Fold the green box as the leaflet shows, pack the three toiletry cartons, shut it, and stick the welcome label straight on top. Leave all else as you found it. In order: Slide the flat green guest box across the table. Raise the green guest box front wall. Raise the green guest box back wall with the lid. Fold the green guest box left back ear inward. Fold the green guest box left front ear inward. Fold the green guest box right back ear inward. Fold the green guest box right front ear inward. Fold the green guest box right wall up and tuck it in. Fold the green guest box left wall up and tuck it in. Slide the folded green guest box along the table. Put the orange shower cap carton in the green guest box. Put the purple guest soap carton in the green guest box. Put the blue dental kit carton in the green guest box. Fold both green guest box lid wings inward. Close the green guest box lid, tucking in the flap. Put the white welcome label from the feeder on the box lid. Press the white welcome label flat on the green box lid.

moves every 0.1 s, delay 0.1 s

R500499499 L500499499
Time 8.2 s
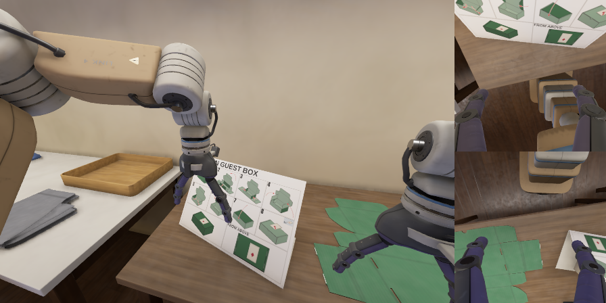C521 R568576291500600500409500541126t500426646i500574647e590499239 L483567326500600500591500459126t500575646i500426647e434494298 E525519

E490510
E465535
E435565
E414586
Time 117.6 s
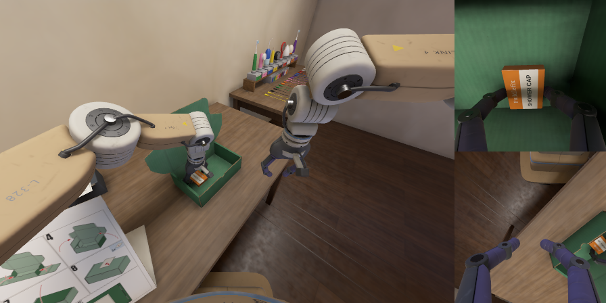C545 R538594320500599510400500499031t500476646i500523647e586516295 L465637347482597514437500423053t500528646i500458646e447544299 E500544

Lt500533498i500477499
Lt500532497i500477499
Lt500521497i500483498
Lt500504500i500499500
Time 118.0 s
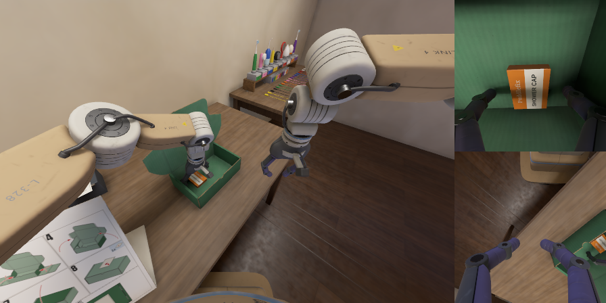C545 R538594319500599510400500499031t500476646i500523647e587516295 L465637347483597514437500423108t500561644i500436646e447544299 E500544

Lt500492502i500512501
Lt500484502i500509502
Lt500483502i500511503
Lt500486501i500512503
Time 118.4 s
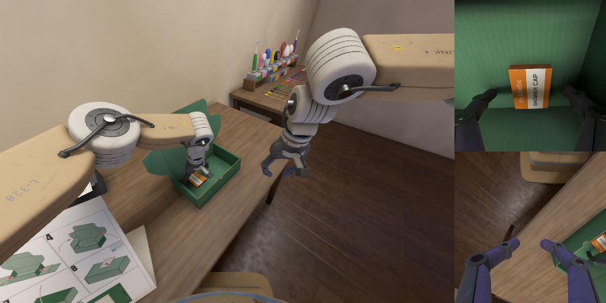C545 R538594319500599510400500499031t500476646i500523647e587516295 L465637347482597514437500423098t500554646i500440647e447544299 E500544

L499497498
L500486499
L502470500
L504453498i500504500
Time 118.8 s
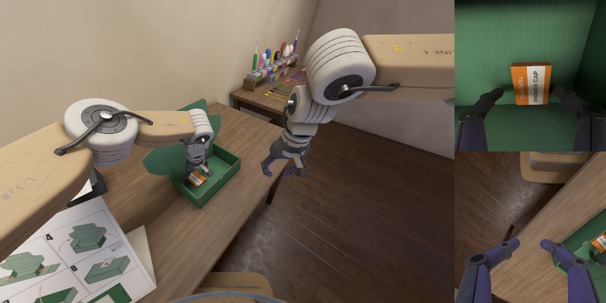C545 R538594319500599510400500499031t500476646i500523647e587516295 L466634347483597514437500423076t500543647i500451649e447542299 E500544

L505443493i500504499
L500440487500501500500t500509500i500493498e490456495
L493442480499501499500t500510500i500494498e483448491
L482447472i500495498e473446487
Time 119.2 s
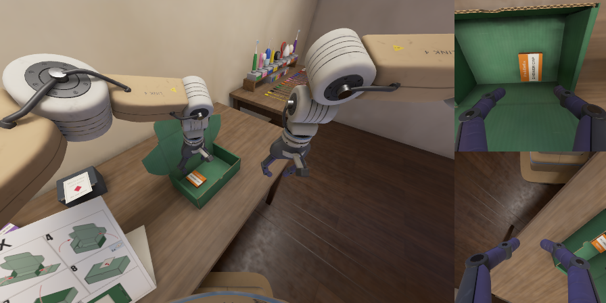C545 R538594319500599510400500499031t500476646i500523647e586516295 L467610344483597515436501423080t500547647i500451648e444527298 E500544

L473455467498499499500e465454485
L468457464t500501499e462456480
L466458463498499499500e461460476
L464462465498499499500e460469475
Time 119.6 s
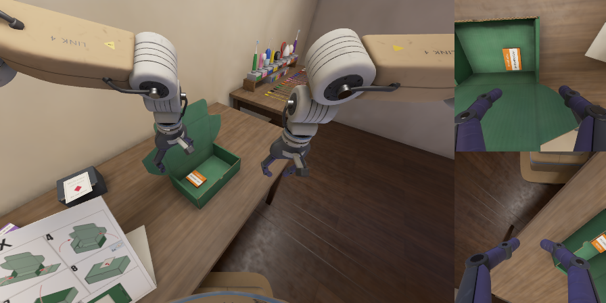C545 R538594319500599510400500499031t500476646i500523647e587516295 L457592331484598515436501423088t500553646i500448647e429505291 E500544

L459465469497498499500e460472471
L451475476497497499500e459480472
L443484482498496499500e455491474
L440494488498495500500e456502479
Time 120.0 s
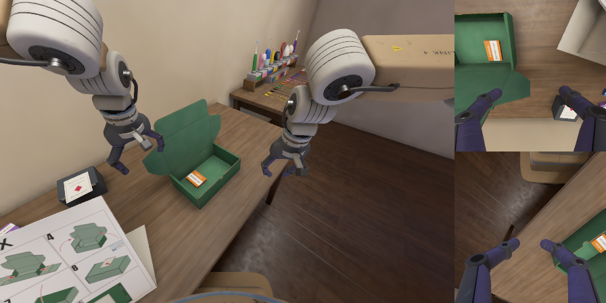C545 R538594320500599510400500499031t500476646i500523647e587516295 L438579320486598512438501421088t500553646i500448646e411493279 E500544

L439501492498495500500e459508482
L441509495499496500500e462513485
L441514497500496501500e465517487
L442518498500496501500
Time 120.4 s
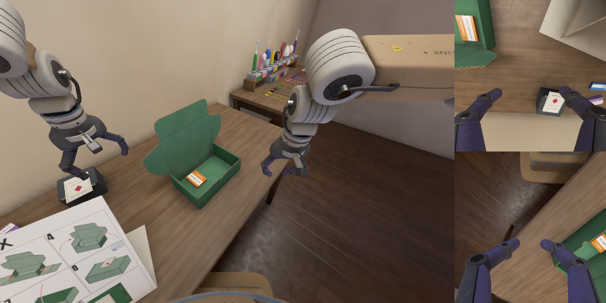C545 R538594320500599510400500499031t500476646i500523647e587516295 L413581317487599510443501418088t500553646i500448646e392496270 E500544

L443519498500496501500
L441520498500495501500
L441520498500495501500
L442521499501496501500
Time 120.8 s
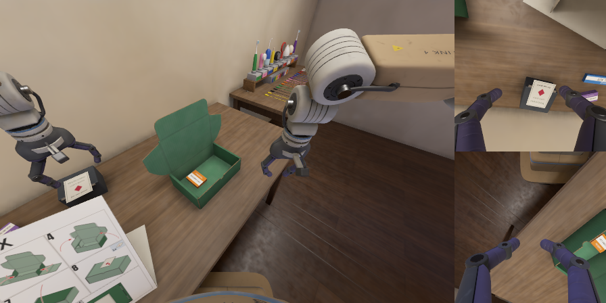C545 R538594320500599510400500499031t500476646i500523647e587516295 L389590316486599508449500414088t500553646i500448646e379505264 E500544

L444520498501496501500
L443519496501496502500
L442518492500496502500
L445517486501495502500
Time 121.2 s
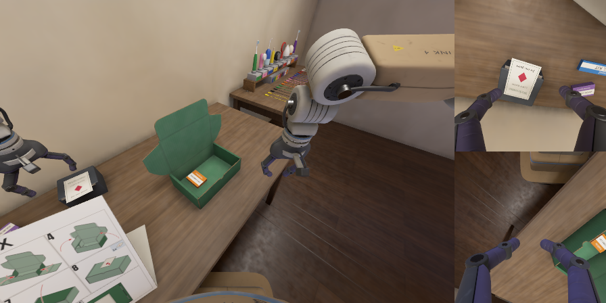C545 R538594320500599510400500499031t500476646i500523647e587516295 L364599315486599508453500412088t500553646i500448646e370515258 E500544

L446516481501494502500
L447516476501494502500e486527485
L447516473501494502500e487530485
L450516468500494502500e488531481
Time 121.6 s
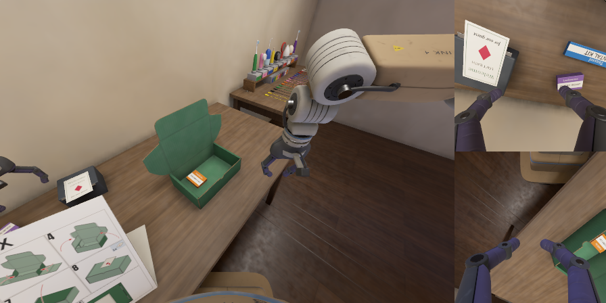C545 R538594320500599510400500499031t500476646i500523647e588516295 L342607307485599507460501408088t500553646i500448646e364525252 E500544

L454515463500494502500e491525482
L457516458500494502500e491523478
L463515459500495502500
L477508473
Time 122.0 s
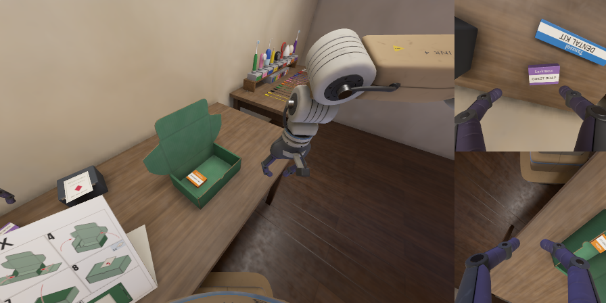C545 R539594320500599510400500499031t500476646i500523647e588516295 L323614291483598506468500405088t500553646i500448646e360537243 E500544

L492501490
hold
hold
L501498499
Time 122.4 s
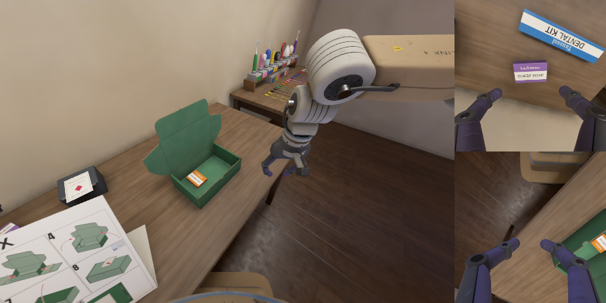C545 R539594320500599510400500499031t500476646i500523647e588516295 L319616287482598505469500405088t500553646i500448646e359540239 E500544

hold
L502498498
hold
L502497499
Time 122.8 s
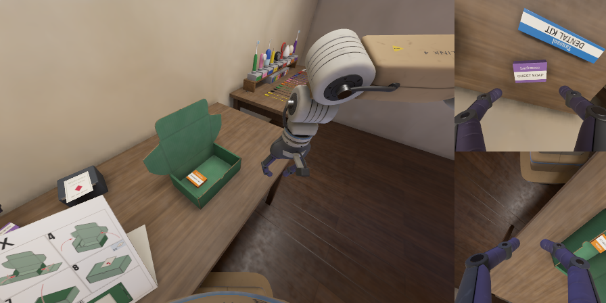C545 R539594320500599510400500499031t500476646i500523647e588516295 L319616287482598505469500405088t500553646i500448646e359540239 E500544

L502497499
hold
hold
L499517499t500503500i500497500
L497536500
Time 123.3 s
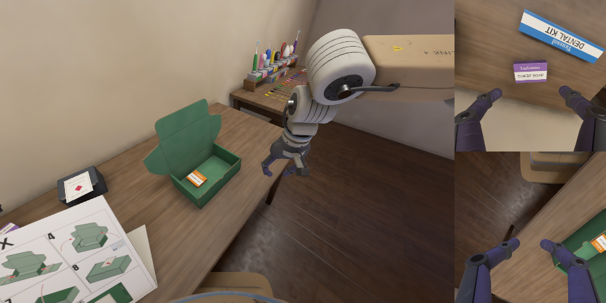C545 R539594320500599510400500499031t500476646i500523647e588516295 L319616287482598505469500405088t500553646i500448646e359540239 E500544

L496543500
Re498501501 L497538500e503512513
L498529499
L499520499
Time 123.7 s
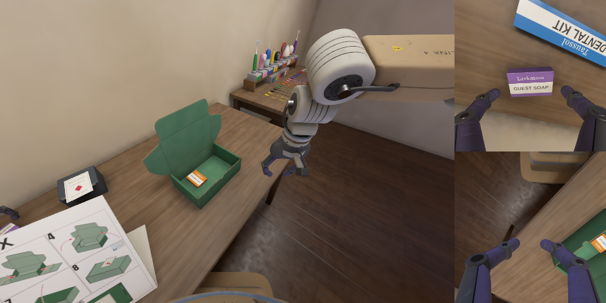C545 R539594320500599510400500499031t500476646i500523647e588516295 L317632288482598505469499405093t500555646i500446647e360543243 E500544

L500509500
L501503499
hold
Li500499500
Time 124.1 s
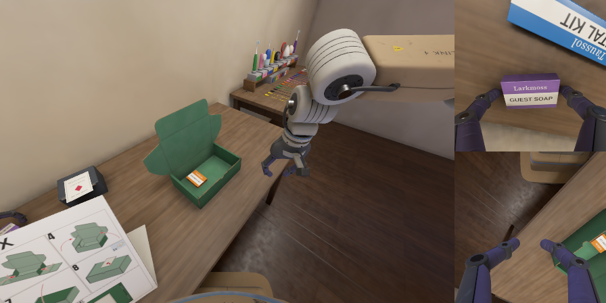C545 R539594320500599510400500499031t500476646i500523647e588516295 L317638288482598505469500405093t500555646i500446646e360545245 E500544

L501498499500500500500t500493500i500505500
hold
Lt500495500i500506500
Li500506500
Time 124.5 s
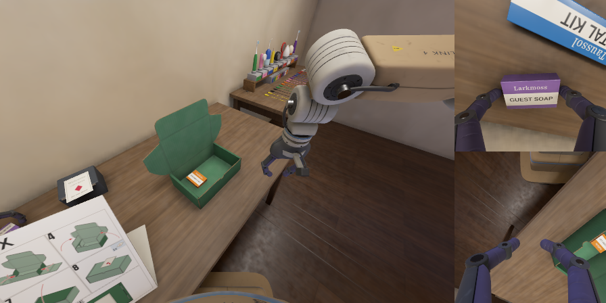C545 R538594320500599510400500499031t500476646i500523647e588516295 L316638288482598506469500405086t500551646i500448646e360545245 E500544

Li500506500
Lt500499500i500506500
Lt500497500i500506500
Lt500496500i500506500
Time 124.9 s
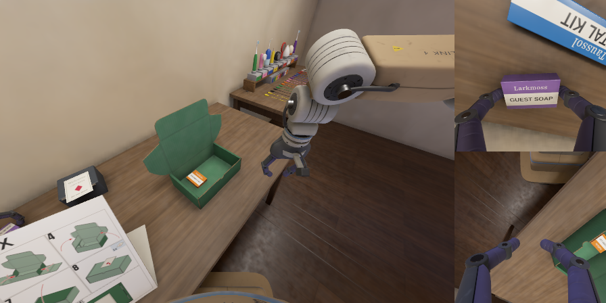C545 R539594320500599510400500499031t500476646i500523647e588516295 L317638288482598506469500405080t500549646i500453646e360545245 E500544

Li500506500
Lt500500501i500503500
Lt500496500i500508500
Lt500492500i500513499
Lt500491499i500515499
Lt500490500i500516499
L501496499
L503483501
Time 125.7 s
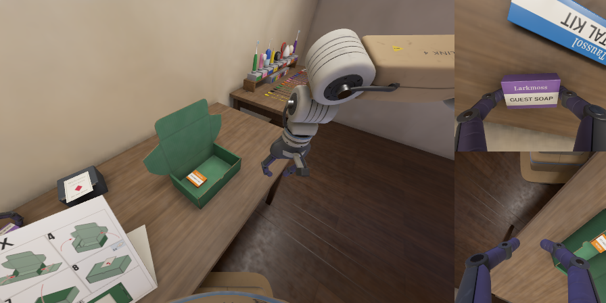C545 R539594320500599510400500499031t500476646i500523647e588516295 L317638288482598506469500405073t500547646i500457646e360545245 E500544

L505467504
L511454510
L515450514
L512465511
